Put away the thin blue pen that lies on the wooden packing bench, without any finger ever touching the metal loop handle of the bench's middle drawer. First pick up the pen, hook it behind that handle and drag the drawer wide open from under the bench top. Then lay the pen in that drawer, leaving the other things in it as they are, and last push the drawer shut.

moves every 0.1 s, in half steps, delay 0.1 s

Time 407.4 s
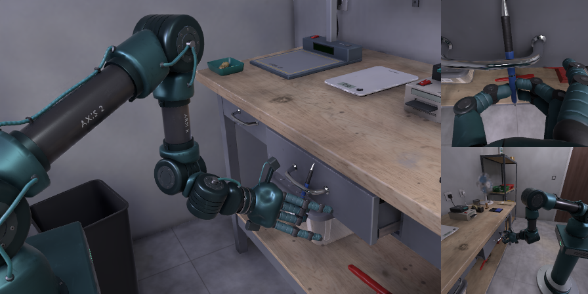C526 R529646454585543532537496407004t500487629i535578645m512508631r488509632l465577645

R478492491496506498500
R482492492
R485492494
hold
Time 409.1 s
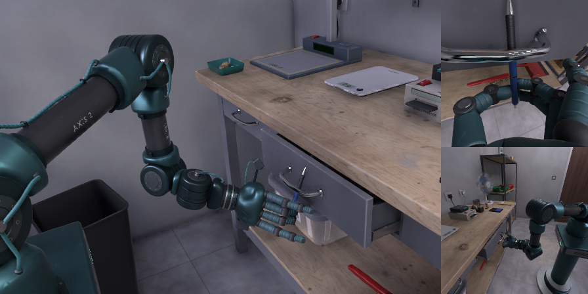C526 R526649454594533492501473404002t500488626i535578645m512509631r488508631l465577645

R495484517477536482500
R499480513484528487500
R502476512490518492500
R503478508
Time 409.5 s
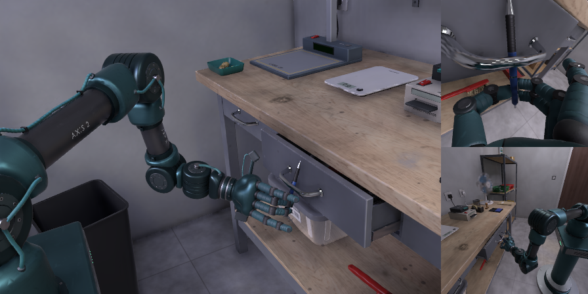C526 R525645457591519463473460413002t500488626i535578645m512509631r488508631l465577645

R500486504
R498492499
R493494495
R490494494
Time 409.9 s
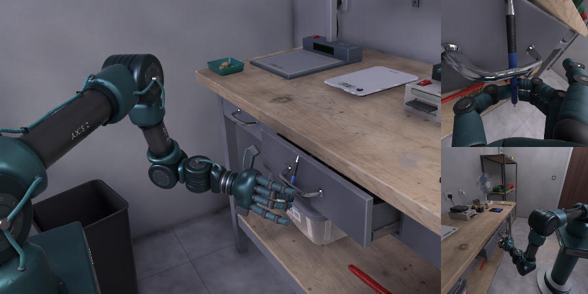C526 R525643458591517461471459414003t500487627i535578645m512508631r488508631l465577645

R488494493
R486494492
R483494493
R482494492t500517489m500488491
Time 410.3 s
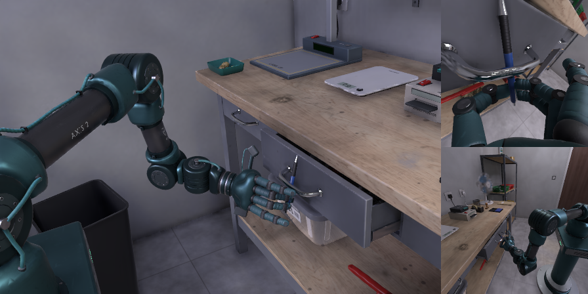C526 R524643457591517461471459414004t500485630i535578645m512506630r488508631l465577645

R483496495
R486496496500500500500
R489496500
hold
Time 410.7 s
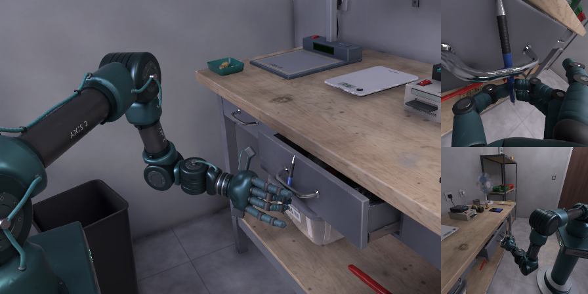C526 R522643456590517461470459414004t500485630i535578645m512506630r488507631l465577645

Rt500518487m500489493r500488491
hold
R489496500
R486496498
R481494494
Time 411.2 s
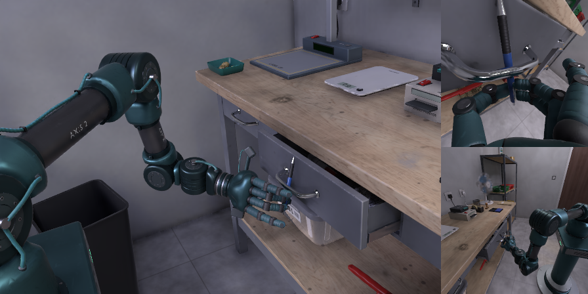C526 R522643456590517461470459414004t500485630i535578645m512506630r488507631l465577645

R477494493500500500500
R472494490
R464494487500502500500
R459494485500502500500
